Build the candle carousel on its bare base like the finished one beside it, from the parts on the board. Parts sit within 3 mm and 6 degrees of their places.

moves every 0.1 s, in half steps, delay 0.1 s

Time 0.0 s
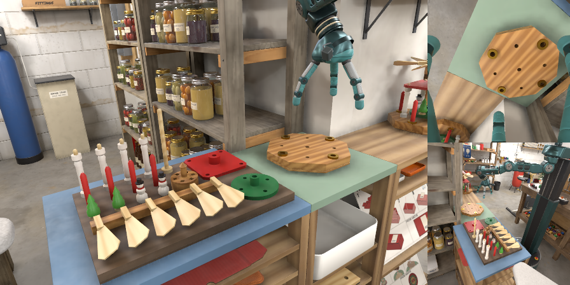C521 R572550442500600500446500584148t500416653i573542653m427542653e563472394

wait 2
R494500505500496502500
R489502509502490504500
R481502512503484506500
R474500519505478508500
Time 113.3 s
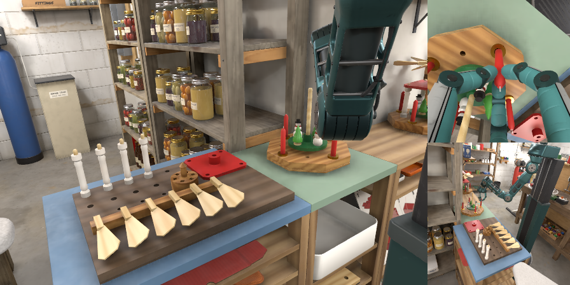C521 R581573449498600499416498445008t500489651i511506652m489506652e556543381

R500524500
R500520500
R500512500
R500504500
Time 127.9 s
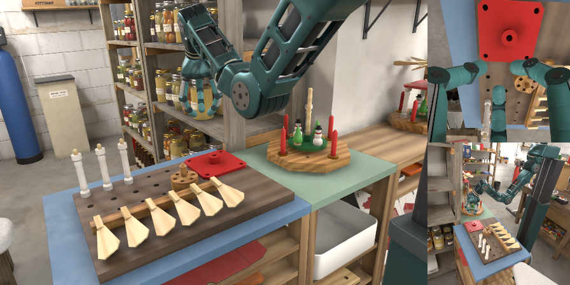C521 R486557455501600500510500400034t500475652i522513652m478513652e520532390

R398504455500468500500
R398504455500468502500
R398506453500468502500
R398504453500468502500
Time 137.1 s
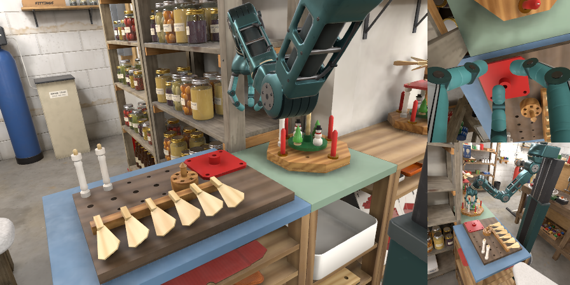C521 R521558465502600501479501402033t500475653i522513652m478512653e534535394

R399502457498476500500
R397502457500476500500
R397502459500474502500
R399502459498474502500
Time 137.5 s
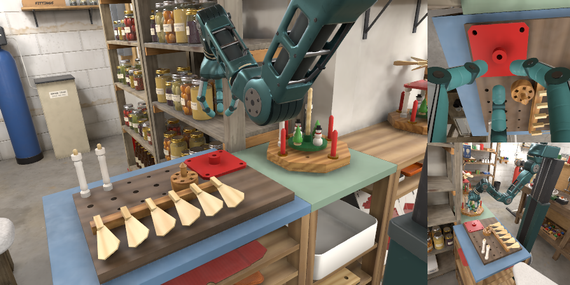C521 R499558456501600501498501400033t500475653i522513652m478512653e525535389

R399500459498474502500
R397500459500476502500
R397500459500476502500
R399502459500474500500
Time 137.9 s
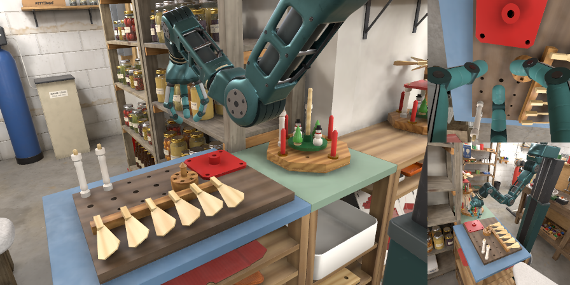C521 R477558447501600501517501401033t500475653i522513652m478512653e516534385

R399502459500474500500
R399502459498474502500
R397502459498474502500
R399502459500476502500
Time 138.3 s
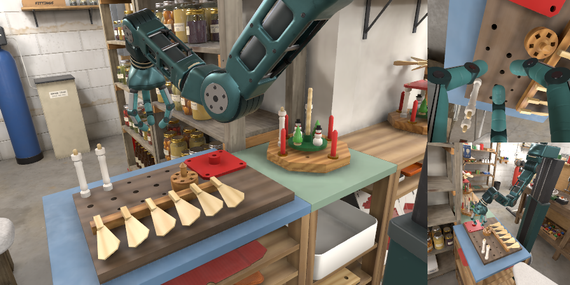C521 R455559438501600500536500407033t500475653i522513652m478512653e506530383

R399502459500476502500
R407504462500476502500
R420508467500480500500
R447520478500486500500
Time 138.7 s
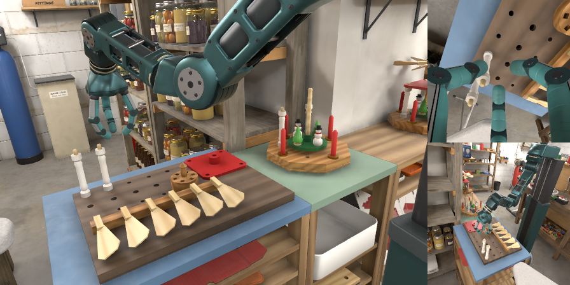C521 R433560429500600500552500415033t500475653i522513652m478512653e495522380

R473532489
R490546497500498502500
R498552500
R502550502
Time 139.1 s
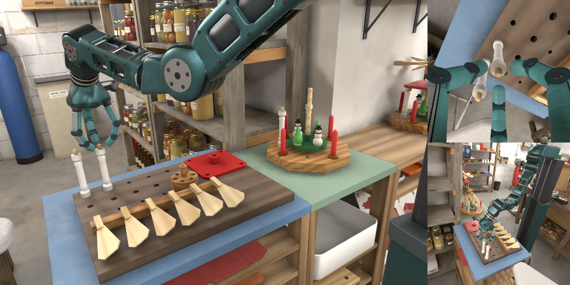C521 R425566426501600500558500418033t500475653i522513652m478512653e492519379

R502540502
R500522500
hold
R500500500
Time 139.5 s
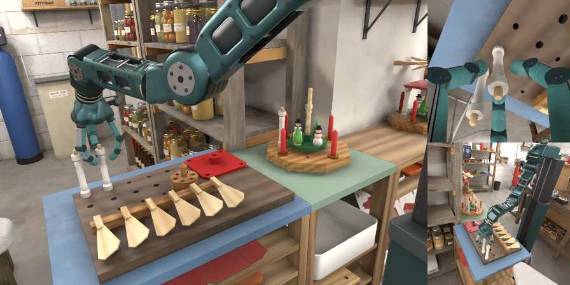C521 R425575426500600500558500418033t500475653i522513652m478512653e493521379

hold
Rt500503500i498499500m503499500
Rt500505500i496498500m504497500
Rt500505500
Rt500505500i496498500m505497500
